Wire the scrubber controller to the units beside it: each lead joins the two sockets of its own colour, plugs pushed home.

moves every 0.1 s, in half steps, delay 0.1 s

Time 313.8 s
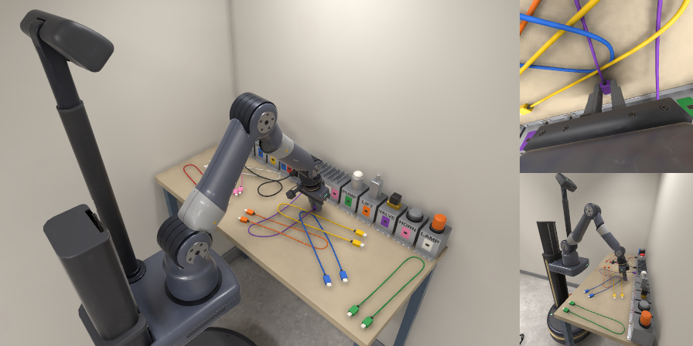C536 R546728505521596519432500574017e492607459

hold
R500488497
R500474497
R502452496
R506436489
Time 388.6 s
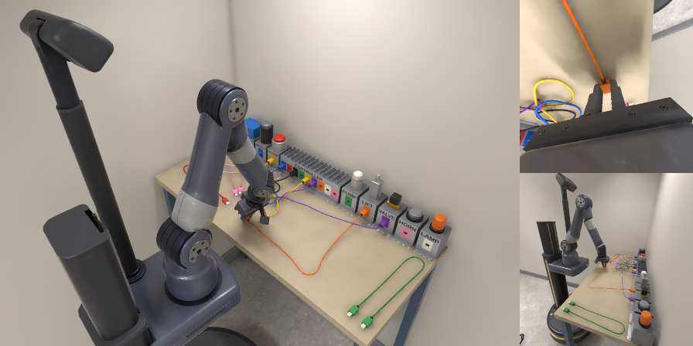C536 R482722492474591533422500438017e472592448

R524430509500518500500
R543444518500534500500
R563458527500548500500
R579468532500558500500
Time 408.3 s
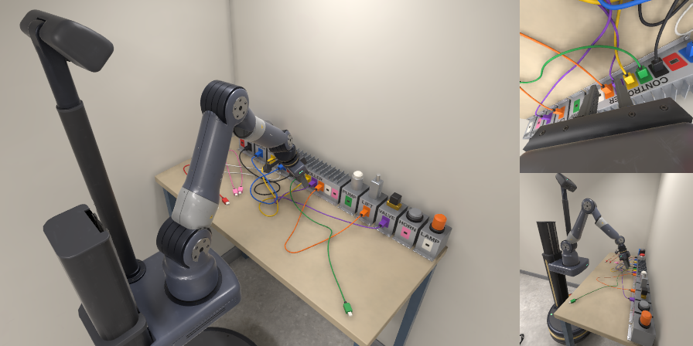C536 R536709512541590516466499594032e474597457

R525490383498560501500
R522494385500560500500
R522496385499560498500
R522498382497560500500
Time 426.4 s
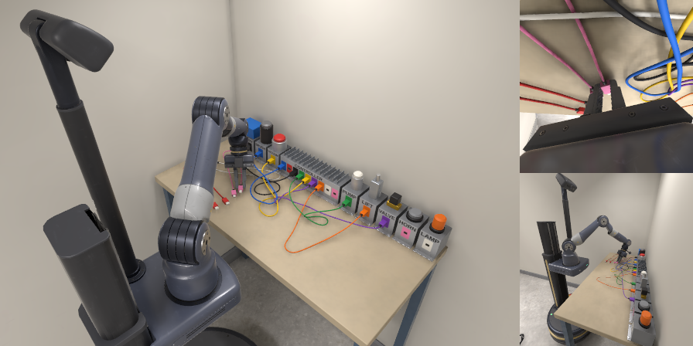C536 R476724535500591458600500499017e460621492

R510422494500492500500
R522432489500482500500
R540448481498462501500
R554466474498446501500
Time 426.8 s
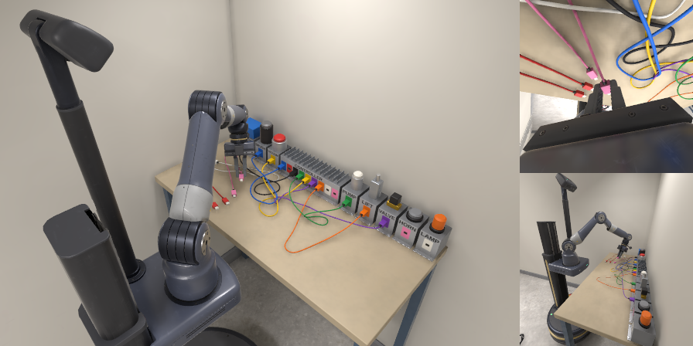C536 R479708534504591458600500509017e460614486

R562476467500440500500
R563478469500438500500
R563480469500438500500
R565480467500438500500
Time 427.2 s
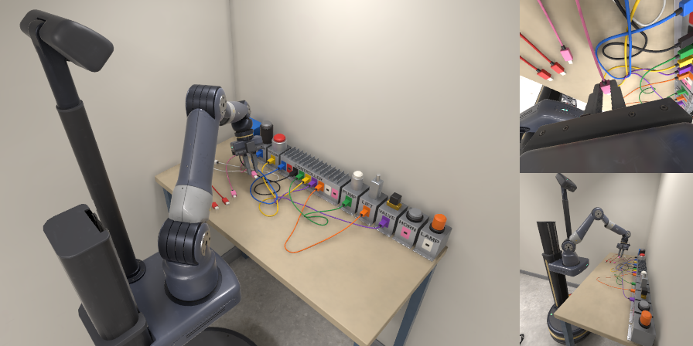C536 R492704528522591464585500552017e460606478

R563482466500438500500
R562486467500438500500
R563490466500438500500
R562494467500440500500
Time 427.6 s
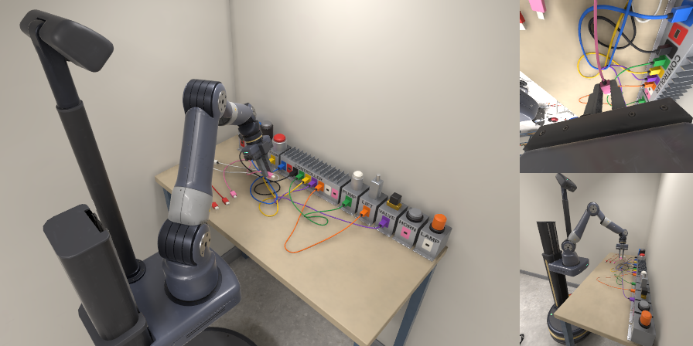C536 R506701521536591478553500585017e462599467

R563496466500438500500
R565500467500438500500
R565504467500440500500
R563506469500440500500
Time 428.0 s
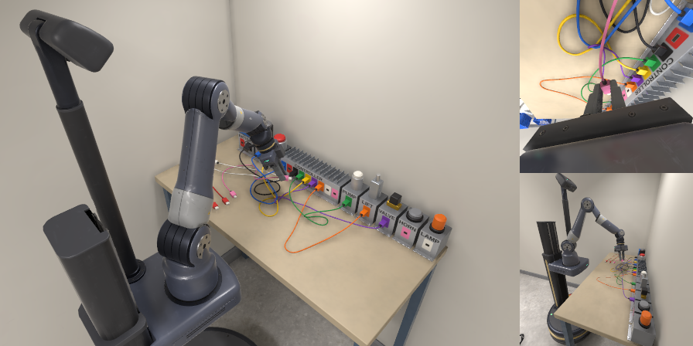C536 R520701514542591496510500600017e465594457

R564510470500438500500
R567514473500438500500
R567520476500442500500
R568524478500446500500
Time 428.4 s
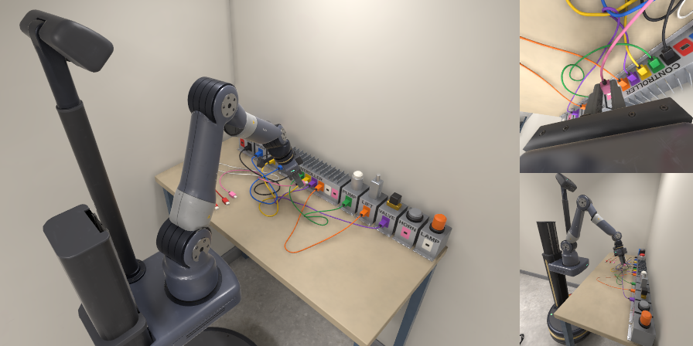C536 R534703508540590515465500594017e472594451

R575532482500452500500
R580542486500458500500
R567546495499470498500
R544540502499480498500
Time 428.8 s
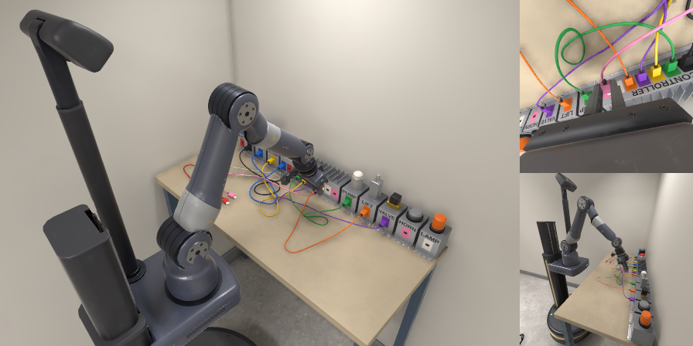C536 R551711505533591527437499578017e486600452

R522532507
R512526505500496500500
R505516503
R501504502
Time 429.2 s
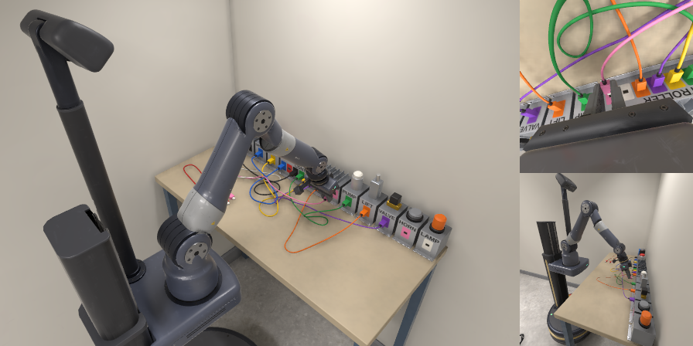C536 R556718506531591529432500573017e491605455

hold
hold
hold
hold
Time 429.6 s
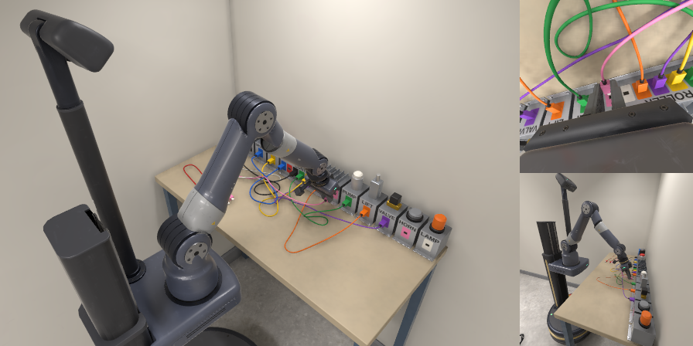C536 R556719506531591529432500573017e491605455

hold
hold
hold
hold
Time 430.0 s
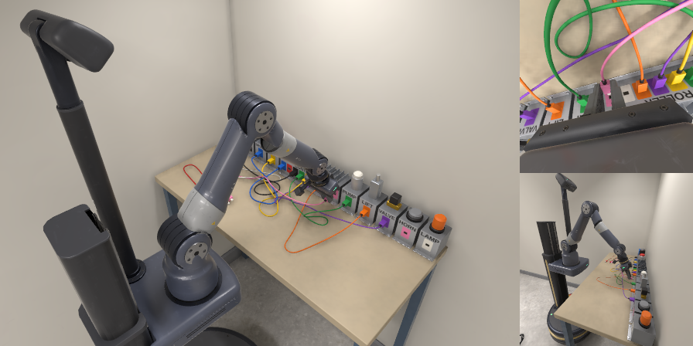C536 R556719506531591529432500573017e491605455

hold
R503500503502498499500
R507500508
R509500508502500499500
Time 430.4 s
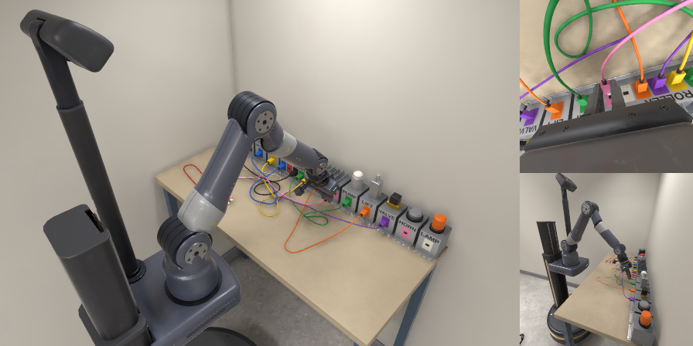C536 R556719507531590529431500573017e492605455

R509500508
R507498508
R505498506
R507498505
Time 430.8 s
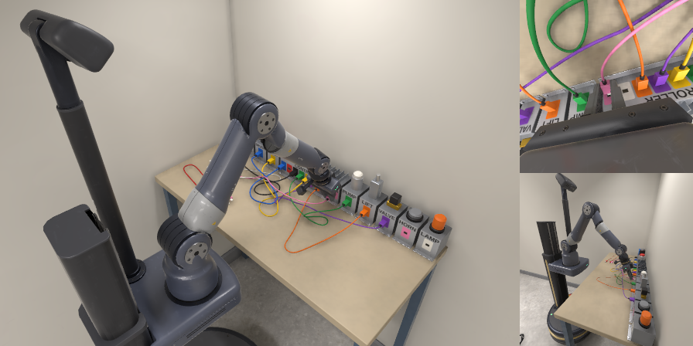C536 R558719509532590530431500573017e492606456

R507500505
R509500508
R513500512
R516500515
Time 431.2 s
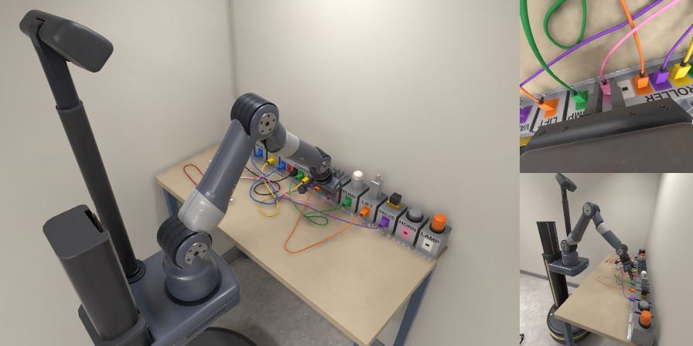C536 R560719510531590529432500573017e493607457

R517500517
R517500517
R511500509
R505500506
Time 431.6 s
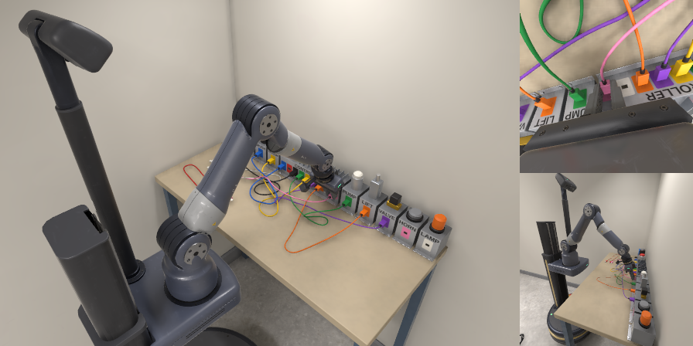C536 R561719511530591529431500573017e494608457

R501500502
R499500498
R497500497
hold
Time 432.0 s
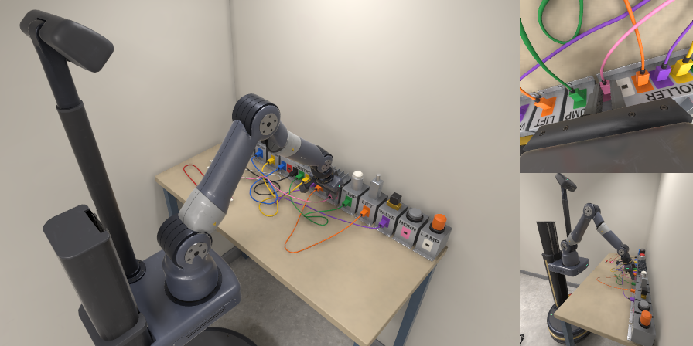C536 R561719511532590530431500573017e493607457

hold
hold
R496500498500500500510
R496500498500500500506
hold
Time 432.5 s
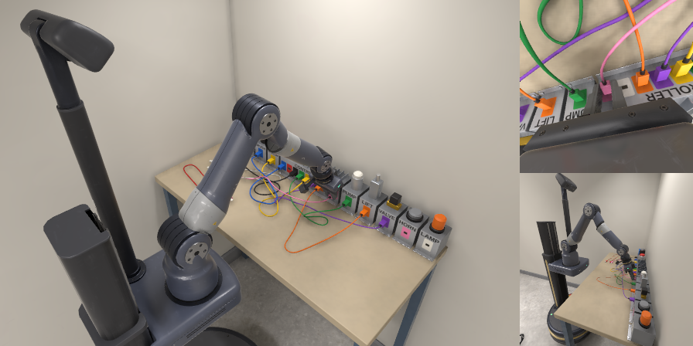C536 R560719511532590530432500573023e493607457

hold
R499492496
R493482492
R479470494500494500500
R457458503500484500500
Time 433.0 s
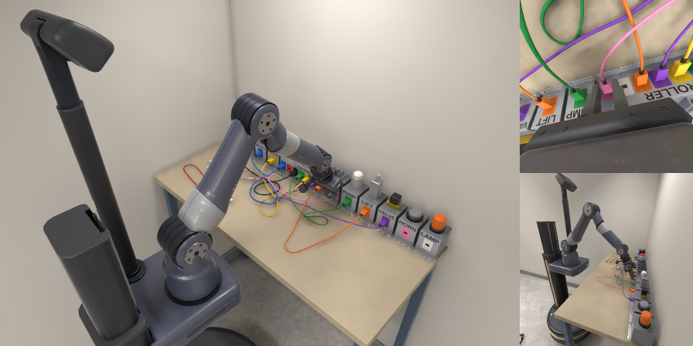C536 R559717510532590530431500573023e491605455

R433460521500472500509
R408472543500460500500
R393484557500452500500
R390488562498448501500
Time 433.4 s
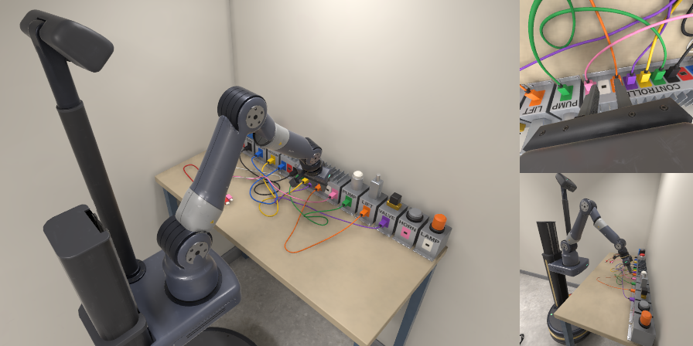C536 R543710516524590536416501554032e482599455

R391490561498444501500
R394492558501442502500
R396494557501440502500
R391496558500440503500
